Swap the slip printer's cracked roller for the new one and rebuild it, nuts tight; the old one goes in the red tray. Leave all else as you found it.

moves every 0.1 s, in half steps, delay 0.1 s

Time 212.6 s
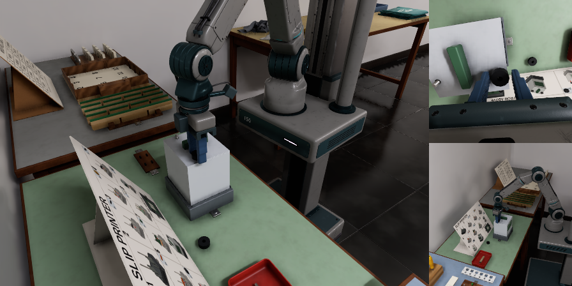C533 R488608398500600500557500418037e533499455

R500500500501380502500
R502500499500380500500
R500500500500382500500
R498500501500382500500
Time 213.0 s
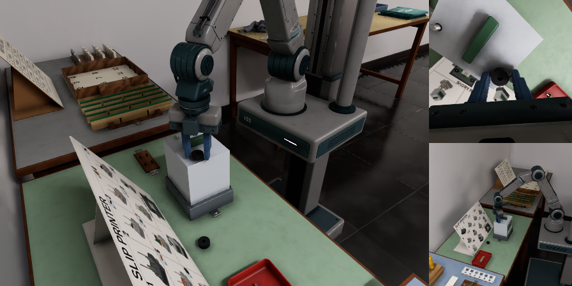C533 R488608398500600500599500488037e529499458

R500500500500380500500
R500500500500380500500
R500500500501380502500
R501500502501380502500
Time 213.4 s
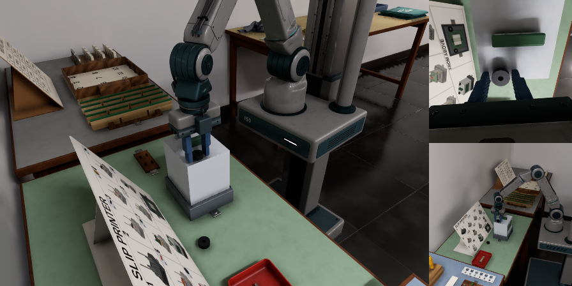C533 R488608398500600500576500565037e524500462

R501500502500380500500e482504512
R498500501502382499500
R500500500500380500500
R500502500500388500500
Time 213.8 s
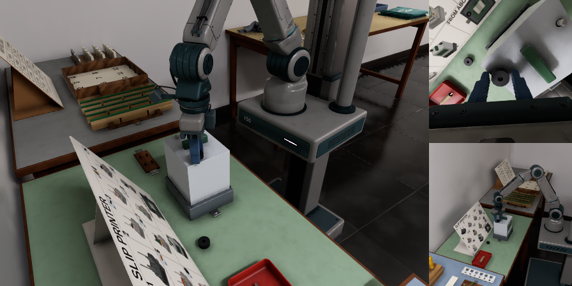C533 R488608398500600500502500600037e520501464

R500500500500428500500
R500500500500470500500
hold
hold
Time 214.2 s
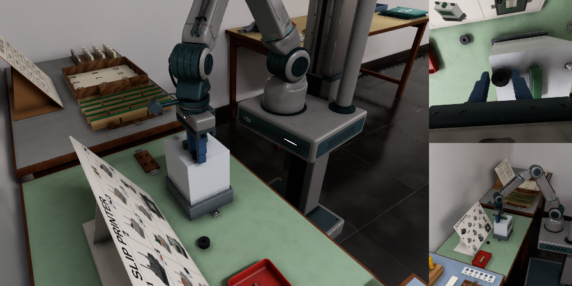C533 R488608398500600500451500587037e516502467

hold
R500500500500500500463
hold
hold
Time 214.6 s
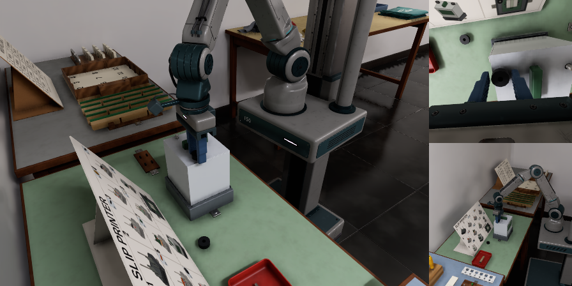C533 R488608398500600500451500587035e516501467

hold
R500500500500526500500
R500500500500570500500
R500500500500606500500
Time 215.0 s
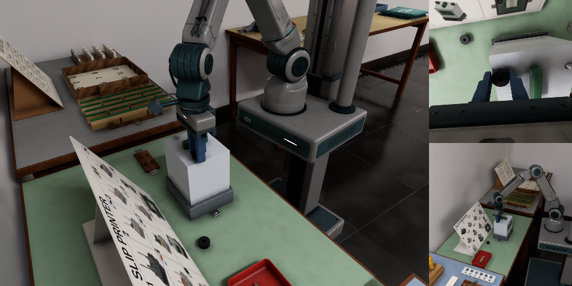C533 R488608398500600500455500589029e517501466

R500500500500618500500
R500500500500620500500
R500500500500620500500
R500500500500620500500
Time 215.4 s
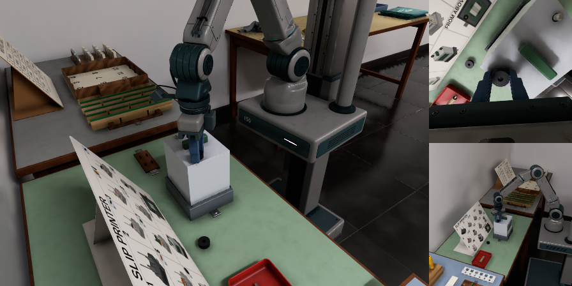C533 R488608398500600500531500595029e521500463

R500500500498620501500
R500500500498620501500
R500500500498620501500
R500498500498620501500
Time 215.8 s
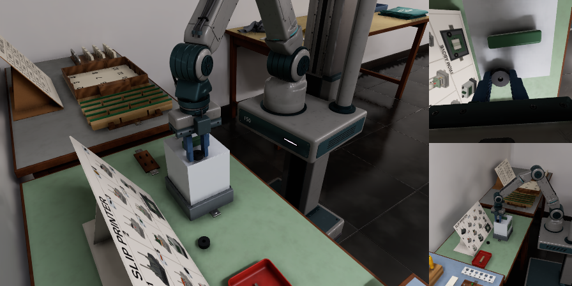C533 R488608398500600500591500541029e526500460

R500498500498618501500
R500498500498618501500
R500498500498620501500
R500498500498620501500
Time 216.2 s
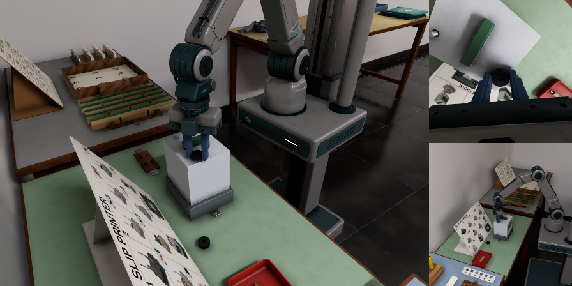C533 R488608398500600500592500460029e530499457

R500498500500620500500
R500498500500620500500
R500498500500620500500
R500498500498620501500
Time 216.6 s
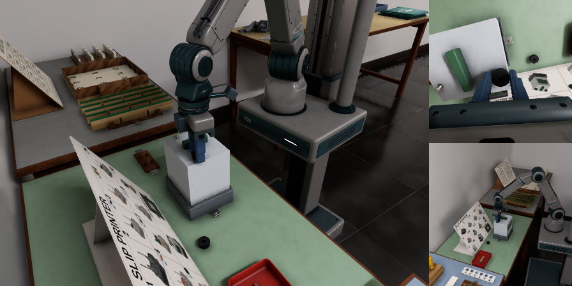C533 R488608398500600500531500405029e534499454

R500498500498620501500
R500498500497620499500
R500498500497620499500e527504479
R500498500498620501500
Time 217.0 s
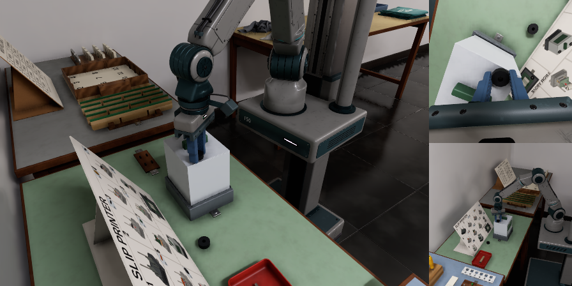C533 R488608398500600500450500413029e538500451

R500498500500620500500
R500498500500620500500
R500498500500618500500
R500498500500594500510
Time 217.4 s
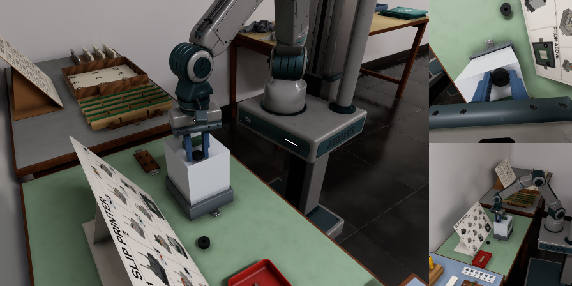C533 R488608398500600500402500479029e544501446

R500498500498550501508
hold
hold
R500502500502474499500
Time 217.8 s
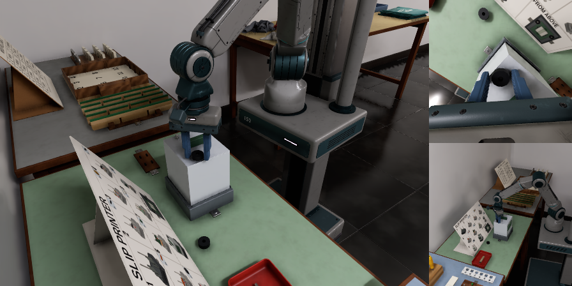C533 R488608398500600500402500522037e547502444

R500500500502430499500
R498500501500396500500
R498498501500382500500
R500500500500380500500
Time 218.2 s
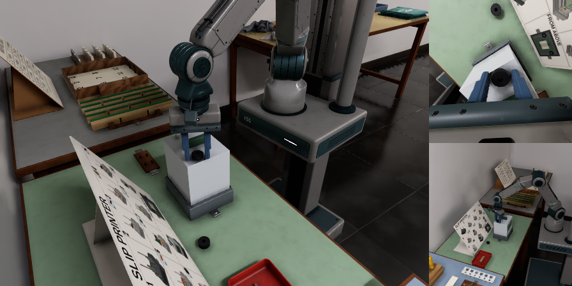C533 R488608398500600500402500481037e544501446

R500500500500380500500
R501500502500380500500
R501500502500380500500
R500500500500380500500
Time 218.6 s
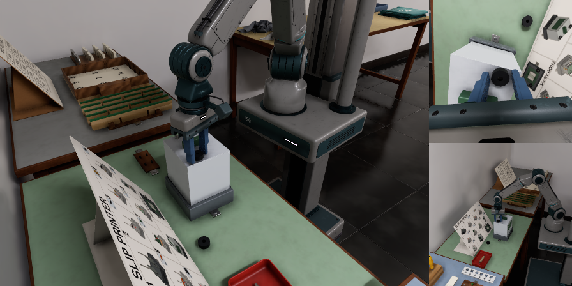C533 R488608398500600500448500414037e539500450

R500500500500380500500
R500500500500380500500
R500500500500382500500
R500500500500382500500
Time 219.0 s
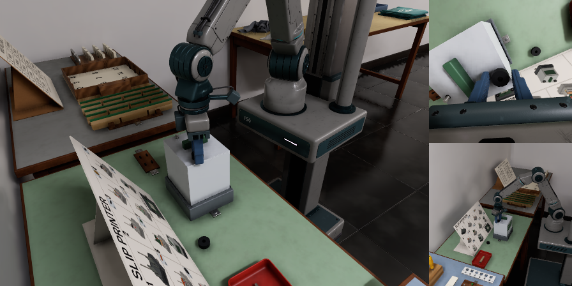C533 R488608398500600500529500404037e534499454

R500500500501380502500
R500500500501380502500
R500500500500380500500
R498500501500380500500
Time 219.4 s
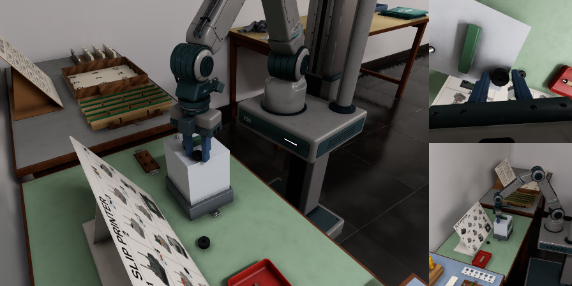C533 R488608398500600500591500458037e530499457

R498500501500380500500
R500500500500382500500
R500500500500382500500
R500500500501380502500
